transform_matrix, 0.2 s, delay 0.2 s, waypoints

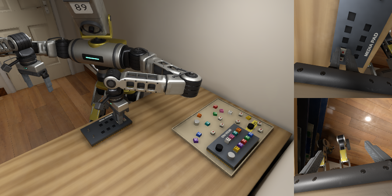R 306 -175 138, 0 0 -100, 0 -100 0, 110. L 298 214 39, 0 0 -100, -51 -86 0, 14. Base. Camera 775 509 563, -76 -26 -59, -32 95 0
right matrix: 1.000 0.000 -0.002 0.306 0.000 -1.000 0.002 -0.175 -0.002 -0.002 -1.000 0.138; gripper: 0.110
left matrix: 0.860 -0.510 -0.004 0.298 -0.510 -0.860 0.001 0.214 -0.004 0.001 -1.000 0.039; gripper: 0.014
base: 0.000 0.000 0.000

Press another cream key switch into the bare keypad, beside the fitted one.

right matrix: 1.000 0.000 -0.002 0.306 0.000 -1.000 0.002 -0.174 -0.002 -0.002 -1.000 0.138
left matrix: 0.867 -0.498 0.000 0.299 -0.498 -0.867 -0.005 0.214 0.003 0.004 -1.000 0.035; gripper: 0.008
